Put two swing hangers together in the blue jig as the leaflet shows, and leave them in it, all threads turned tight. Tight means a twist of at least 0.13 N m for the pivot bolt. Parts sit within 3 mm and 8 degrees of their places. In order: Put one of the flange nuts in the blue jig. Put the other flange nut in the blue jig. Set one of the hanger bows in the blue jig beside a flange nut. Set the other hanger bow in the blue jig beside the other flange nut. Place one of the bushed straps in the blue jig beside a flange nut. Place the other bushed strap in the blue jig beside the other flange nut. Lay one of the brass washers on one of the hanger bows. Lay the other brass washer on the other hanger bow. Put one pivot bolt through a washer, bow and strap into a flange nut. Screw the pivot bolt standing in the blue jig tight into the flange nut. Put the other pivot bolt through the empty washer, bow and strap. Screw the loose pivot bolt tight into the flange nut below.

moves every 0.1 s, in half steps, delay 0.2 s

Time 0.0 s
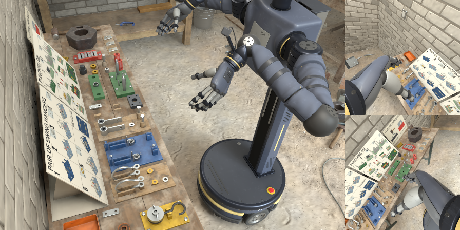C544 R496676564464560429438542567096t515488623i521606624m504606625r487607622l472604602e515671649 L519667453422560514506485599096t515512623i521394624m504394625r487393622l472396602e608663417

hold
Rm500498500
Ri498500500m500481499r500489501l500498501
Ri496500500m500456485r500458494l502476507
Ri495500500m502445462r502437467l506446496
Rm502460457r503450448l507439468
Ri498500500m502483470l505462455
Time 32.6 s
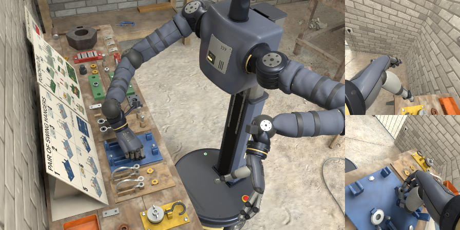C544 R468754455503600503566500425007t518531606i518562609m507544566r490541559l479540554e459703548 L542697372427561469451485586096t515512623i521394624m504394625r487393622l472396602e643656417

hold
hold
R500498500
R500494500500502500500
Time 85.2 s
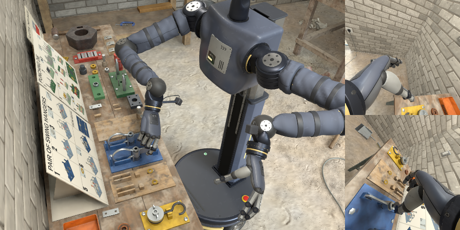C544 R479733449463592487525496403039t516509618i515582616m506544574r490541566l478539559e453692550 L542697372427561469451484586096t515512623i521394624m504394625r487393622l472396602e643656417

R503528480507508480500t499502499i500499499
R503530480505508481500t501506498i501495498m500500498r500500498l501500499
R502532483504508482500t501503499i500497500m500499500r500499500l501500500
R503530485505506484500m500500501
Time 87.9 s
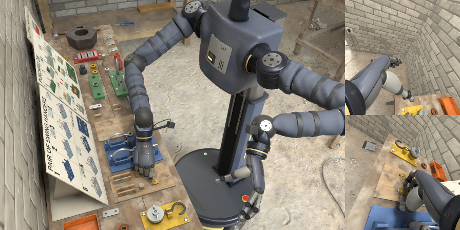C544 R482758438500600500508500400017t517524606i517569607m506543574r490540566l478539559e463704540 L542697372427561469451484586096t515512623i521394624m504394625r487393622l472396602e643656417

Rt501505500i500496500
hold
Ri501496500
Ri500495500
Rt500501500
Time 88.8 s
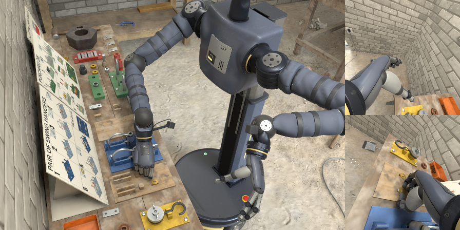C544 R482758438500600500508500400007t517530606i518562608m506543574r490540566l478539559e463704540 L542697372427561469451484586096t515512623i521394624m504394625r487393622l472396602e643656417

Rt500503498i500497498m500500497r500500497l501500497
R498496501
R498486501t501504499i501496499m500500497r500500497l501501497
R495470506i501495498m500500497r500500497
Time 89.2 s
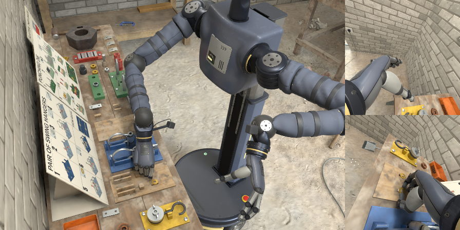C544 R482758438500600500508500400007t517531606i518561608m506543572r490540564l479539558e463704540 L542697372427561469451484586096t515512623i521394624m504394625r487393622l472396602e643656417

R486452518t500503499m500500497l500500498
R475442530m500500497r500500497l500500498
R466442538
R463452544m500500497r500501498l500501498
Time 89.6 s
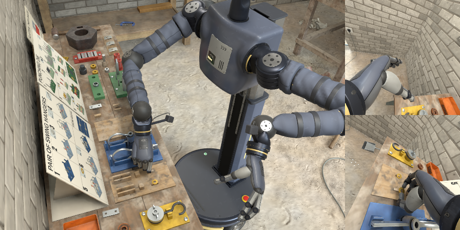C544 R480750441500600500508500400006t518531607i518561608m506543569r490540561l479540555e460701542 L542697372427561469451484586096t515512623i521394624m504394625r487393622l472396602e643656417

R463468544
R466480538e479482539
R470490533m500501499r500501499l500501499
R477500525
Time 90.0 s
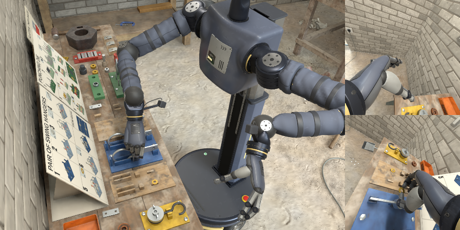C544 R473741450500600500508500400006t518531607i518561608m506544566r490541559l479541553e455697551 L542697373427561469451484586096t515512623i521394624m504394625r487393622l472396602e643656417

R485506519
R491508512
hold
hold
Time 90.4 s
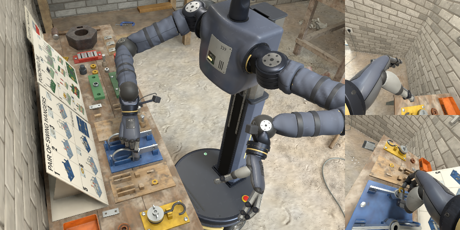C544 R468741455500600500508500400007t518531607i518561608m506544565r490542558l478542552e452695557 L542697372427561469451485586096t515512623i521394624m504394625r487393622l472396602e643656417

hold
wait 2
R500506500496500501500
R500510500491500502500
R498510501
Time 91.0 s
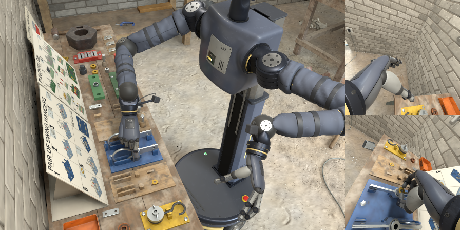C544 R468742455500600500508500400007t518531607i518561608m506544565r490542558l478542552e452695558 L542697372427561469451485586096t515512623i521394624m504394625r487393622l472396602e643656417

R498506501
R500506500
hold
hold
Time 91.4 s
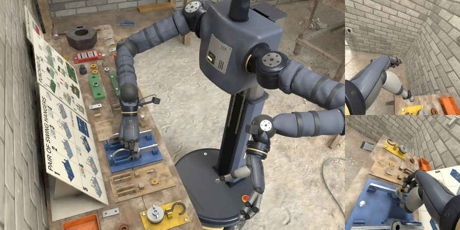C544 R468744455499600496508496400007t518531607i518561608m506544565r490542558l478542552e453697560 L542697373427561469451485586096t515512623i521394624m504394625r487393622l472396602e643656417

hold
Rt500501499i501498499
Rt500501500i500499500
Rt500498500i500502500
Rt500496501i499503500
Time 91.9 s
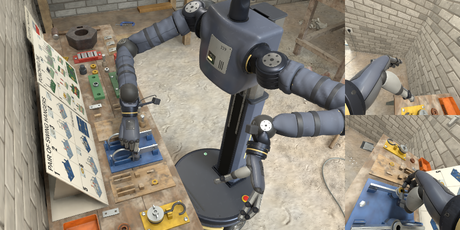C544 R468744455499600496508496400007t518531607i518561608m506544565r490542558l478542552e453697560 L542697372427561469451485586096t515512623i521394624m504394625r487393622l472396602e643656417

Rt500495500i500505500
Rt499495500i499507499m500499504r500500502l500500502
Rm500500506l500498505
Rm500499507r500499506l500499504
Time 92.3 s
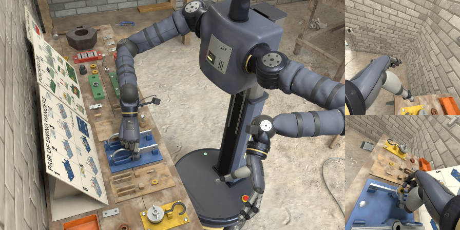C544 R468744455499600496508496400012t518527607i518565608m506544565r490542558l478542552e453697560 L542697372427561469451484586096t515512623i521394624m504394625r487393622l472396602e643656417

Rm500500505
Rm500500503r500499505l500500502
R500496500m500500502
R500488500
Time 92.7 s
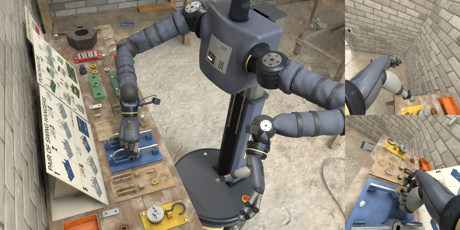C544 R468744455499600496508496400017t517524607i517570607m506543572r490541563l478540556e453697560 L542697372427561469451484586096t515512623i521394624m504394625r487393622l472396602e643656417

R509484488500498500500l501499502
R524484466500492500500
R539494442502486499500
R546508429503482500500
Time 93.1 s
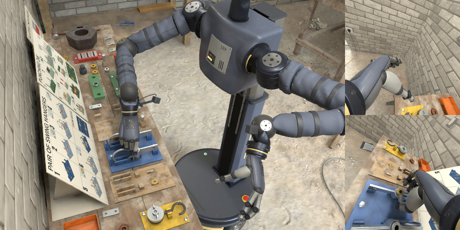C544 R468742454499600496509496400018t517524607i517570607m506543574r490540566l478540558e453697559 L542696373427561469451485586096t515512623i521394624m504394625r487393622l472396602e643656417

R550520427503482500500
R544524433503484500500
R537528444501486502500e533500434
R532530453501488502500
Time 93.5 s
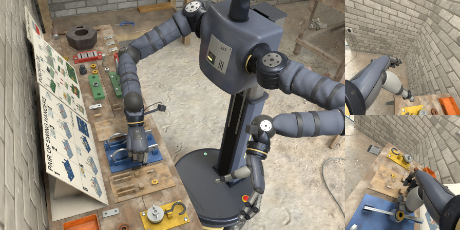C544 R478743440500600498521498402017t517524607i517570607m506543574r490540566l479539559e458697543 L542697372427561469451484586096t515512623i521394624m504394625r487393622l472396602e643656417

R526530462500490500500
R521526471500492500500
R516522478500494500500
R511516484500496500500e513496480
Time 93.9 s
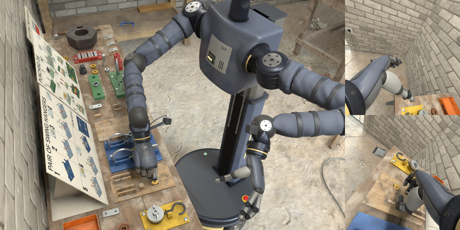C544 R485749430500600500530500405017t517524607i517570607m506543574r490540566l479539559e465697531 L542697372427561469451485586096t515512623i521394624m504394625r487393622l472396602e643656417

R507508490e506492488
Re501494494
hold
hold
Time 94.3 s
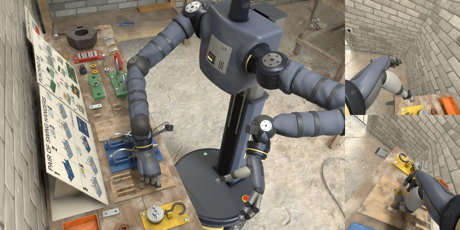C544 R487753426500600500533500406017t517524607i517570607m506543574r490540566l479539559e468697526 L542697372427561469451484586096t515512623i521394624m504394625r487393622l472396602e643656417

hold
hold
R501512502500498500500
R501524502e503502498
R501526502500498500500e500496500
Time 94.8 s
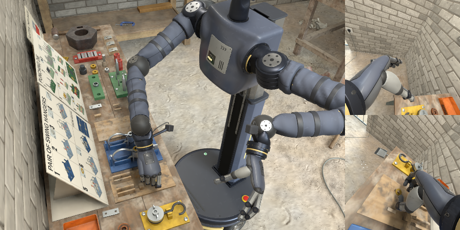C544 R487753426500600500533500406017t517524607i517570607m506543574r490540566l479539559e468697526 L542697372427561469451484586096t515512623i521394624m504394625r487393622l472396602e643656417

R498518501e499496498
Re498498501
R500502500
hold
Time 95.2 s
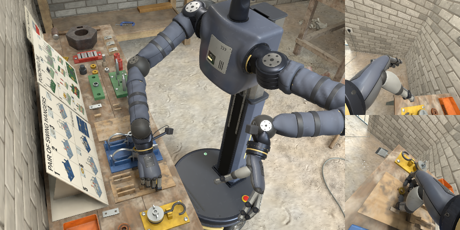C544 R487758426500600500534500406017t517524607i517570607m506543574r490540566l479539559e468697526 L542697372427561469451484586096t515512623i521394624m504394625r487393622l472396602e643656417

hold
Rt500504499i500496500
Rt500505499i500495500
hold
Ri501495500
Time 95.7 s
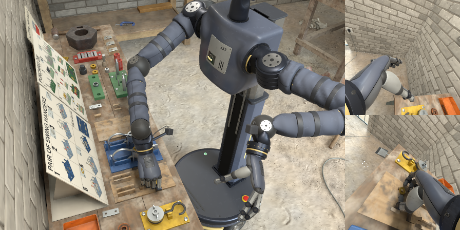C544 R487758426500600500534500406016t517525607i517569607m506543574r490540566l479539559e468697525 L542697372427561469451484586096t515512623i521394624m504394625r487393622l472396602e643656417

Ri501495500
Rt501501500i501495500
Rt501499500i499500500
Rt500501499i500499499m500500499r500500499l500500499
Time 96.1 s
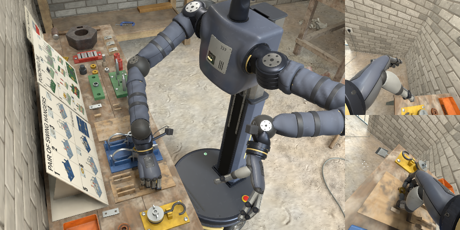C544 R487758426500600500534500406009t517529606i518563608m506543574r490540566l479539559e468697525 L542697372427561469451484586096t515512623i521394624m504394625r487393622l472396602e643656417

R500498500t500503499i500498498m500500497r500500497l500500497
R500490500
R498478504t500503499i500496499m500500497r500500497l501500497
R489466521m500500497r500500497l501501498
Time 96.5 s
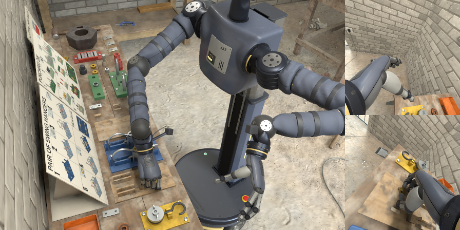C544 R487758426500600500534500406008t518529606i518562607m506543573r490540565l479539558e468697525 L542697372427561469451484586096t515512623i521394624m504394625r487393622l472396602e643656417

R479454539i501495499m500500497l501501498
R469440554m500500497r500500497l500500498
R463432564m500500497l500500498
R459440572e450468573
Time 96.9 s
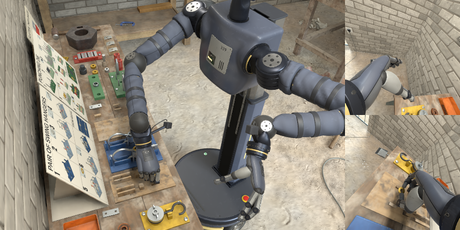C544 R485751430500600500534500406007t518531606i518562608m506543569r491540561l479540555e463694530 L542697372427561469451484586096t515512623i521394624m504394625r487393622l472396602e643656417

R455454580t500503498m500501498r499501499l500501499e455472580
R452476585e463486586
R451492588e471496588
R455506583m500500499r500501499e481500583
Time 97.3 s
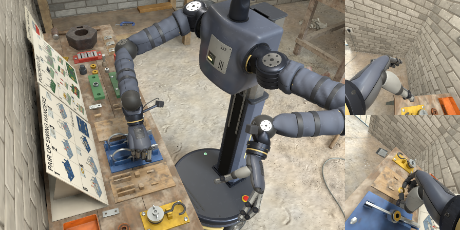C544 R477739445499600500534500406007t518531606i518562608m506544566r490540559l479540553e453688545 L542697372427561469451484586096t515512623i521394624m504394625r487393622l472396602e643656417

R460510573
R465514562
R469516554500500500500
R476514544
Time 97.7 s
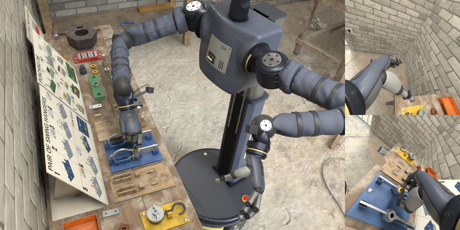C544 R468739463500600500534500406007t518531606i518562608m506544565r490542558l479541553e449688563 L542696373427561469451485586096t515512623i521394624m504394625r487393622l472396602e643656417

R480510536
R485508527
R489506519
R495504509
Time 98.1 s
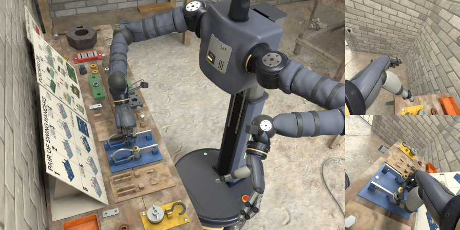C544 R462741473499600499534500406007t518531606i518562608m506544564r490542558l479541553e448689574 L542697373427561469451485586096t515512623i521394624m504394625r487393622l472396602e643656417

hold
hold
hold
hold
R497502500504500492500
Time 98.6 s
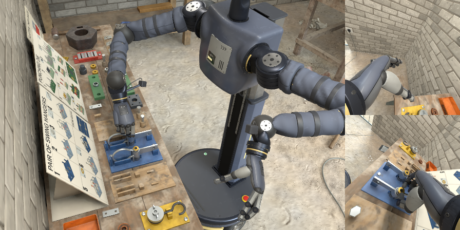C544 R461742475500600500534500406007t518531606i518562608m506544564r490542558l479541553e449689576 L542697372427561469451484586096t515512623i521394624m504394625r487393622l472396602e643656417

R497504500506500485500
R499504498505500486500
R499504498504500489500
hold
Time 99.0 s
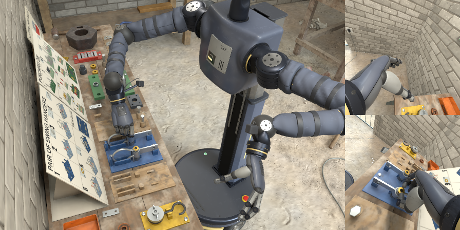C544 R461743475506600502534500406007t518531606i518562608m506544564r490542558l479541553e449689575 L542697372427561469451485586096t515512623i521394624m504394625r487393622l472396602e643656417

R501504502
hold
R498504501
hold
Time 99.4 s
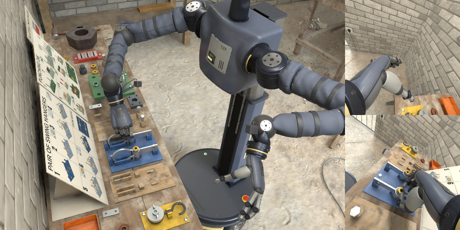C544 R461744475510599504534500406007t518531606i518562608m506544564r490542558l479541553e449690574 L542697372427561469451484586096t515512623i521394624m504394625r487393622l472396602e643656417

hold
hold
Rt500501499i500498499
Rt501500500i500499500
Rt500498500i500502500
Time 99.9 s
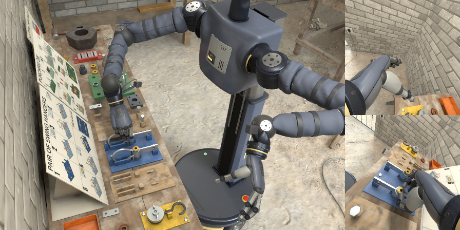C544 R460744475510599504534500406007t518531606i518562608m506544564r490542558l479541553e449691574 L542697372427561469451485586096t515512623i521394624m504394625r487393622l472396602e643656417

Rt500496501i500503500
Rt499495500i499505500m500500501
Rt499495500i499506499m500499505r500499504l500499503
Rm500500506l500499504
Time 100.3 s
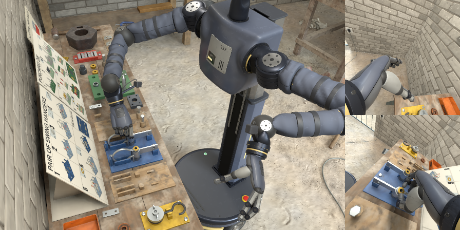C544 R460744475510599504534500406011t518528607i518564608m506544564r490542558l479541553e449690574 L542697372427561469451485586096t515512623i521394624m504394625r487393622l472396602e643656417

Rm500500506l500499503
Ri500501500m500500505r500500502l500500502
Rr500500502l500500502
R500496500r500500502
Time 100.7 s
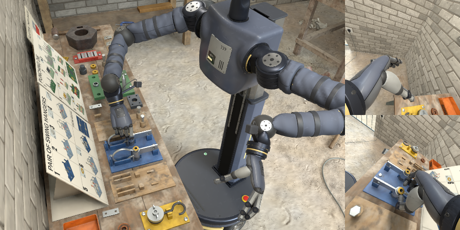C544 R460744475510599504534500406018t517524607i517569607m506544571r490541562l478540556e449690574 L542697372427561469451485586096t515512623i521394624m504394625r487393622l472396602e643656417

R500488500m500500501r500500502l500500502
R504484505500506500500r500500502
R507486515501516502500r500500502l501500501e495486524
R510490525500524503500e495482536
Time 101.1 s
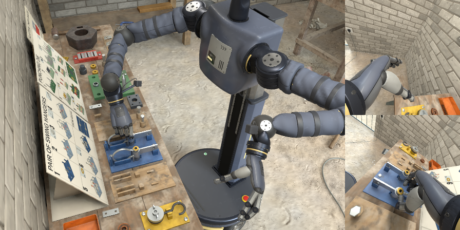C544 R460742475510599504533500406018t517524607i517570607m506543574r490541564l478540558e449690574 L542697372427561469451485586096t515512623i521394624m504394625r487393622l472396602e643656417

R510488530500532503500
R513488533501536504500
R514488535501536504500
R516492533501536504500
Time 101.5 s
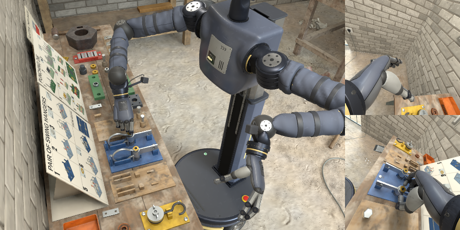C544 R462740480508600502514501401018t517524607i517570607m506543574r490541566l479540559e448687581 L542697373427561469451484586096t515512623i521394624m504394625r487393622l472396602e643656417

R514496532502536503500
R513498533501538502500
R513498533500538503500
R513500533501536504500
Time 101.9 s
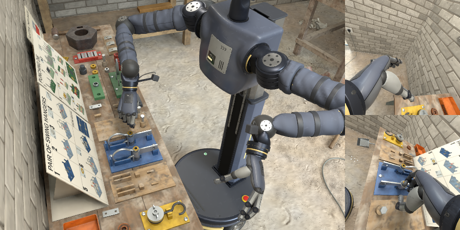C544 R466738487506600501487502401018t517524607i517570607m506543574r490541566l479540559e449686589 L542697372427561469451484586096t515512623i521394624m504394625r487393622l472396602e643656417

R513504533501536504500
R513508530501534504500
R512508526502532503500e505514504
R510508523501528502500e504510502
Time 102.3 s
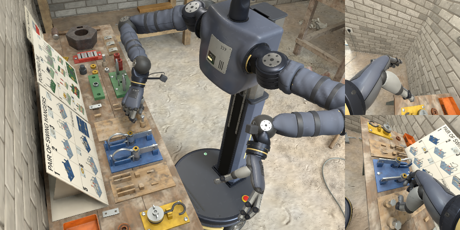C544 R468739494503600500461501408018t517524607i517570607m506543574r490541566l479540559e452689594 L542697372427561469451484586096t515512623i521394624m504394625r487393622l472396602e643656417

R509508521501524502500
R507508520500520503500
R507506515500516503500
R505504514501514502500
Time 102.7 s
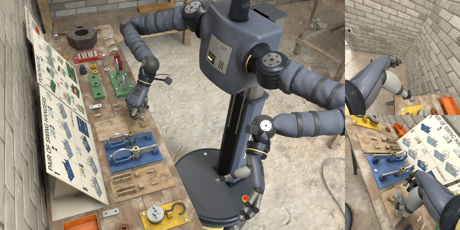C544 R470740499501600500443500418018t517524607i517570607m506543574r490541566l479540559e453692595 L542697372427561469451484586096t515512623i521394624m504394625r487393622l472396602e643656417

R505502509501510502500
R504502505
R501502502500502500500
hold
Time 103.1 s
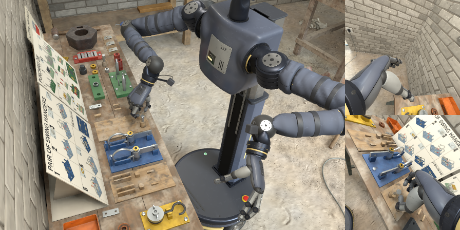C544 R471741502500600500436500423018t517524607i517570607m506543574r490541566l479540559e454694595 L542697372427561469451485586096t515512623i521394624m504394625r487393622l472396602e643656417

hold
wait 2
R502512499502500499500t500502499i500499500
R503522500502502499500t500505499i500496499m500500497r500500498l500500498
R503524500t500502500i500499500m499500500r500499500l500499500
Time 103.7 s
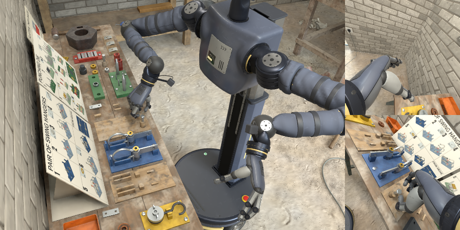C544 R471742502500600500436500424018t517524607i517570607m506543574r490541566l479540559e454694595 L542697372427561469451485586096t515512623i521394624m504394625r487393622l472396602e643656417

R501520502t500503499i500497499m500500498r500500498l500500499
R500512500t500499501i500501501m500500502r500500501l500500501
Rl500500501
hold
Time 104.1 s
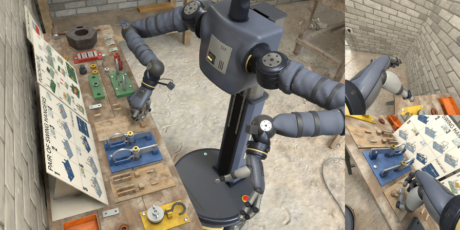C544 R472746502500600501435501424013t517527606i517567607m506543573r490540565l479539558e455697595 L542697372427561469451484586096t515512623i521394624m504394625r487393622l472396602e643656417

Rt500499500
Rt500504500i500496500
Rt500505500i500495500
Ri500495500
Ri501495500
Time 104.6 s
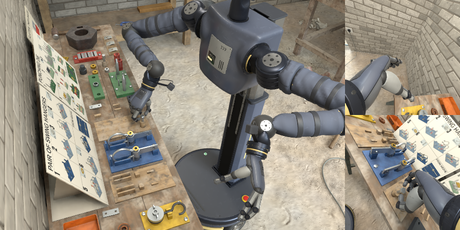C544 R472747502500600501435501424013t517527607i517567608m506543574r490540566l478539559e455697595 L542697372427561469451485586096t515512623i521394624m504394625r487393622l472396602e643656417

Ri501495500
Rt501502500i501495500
Rt500499499i500499499
Rt500502498i500497498m500500498r500500499l501500499
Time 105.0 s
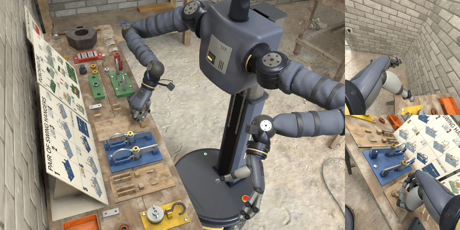C544 R472747502500600500435501424006t517531607i518561608m506543574r490540566l478539559e455697595 L542697372427561469451485586096t515512623i521394624m504394625r487393622l472396602e643656417

Rt501505496i501495496m500500497r500500497l501500497
Rt501506497i501494497m500500497
R500496500t500506497i501493497m500500497r500500497l501500497
R500480500t500506498m500500497r500500497l501500498
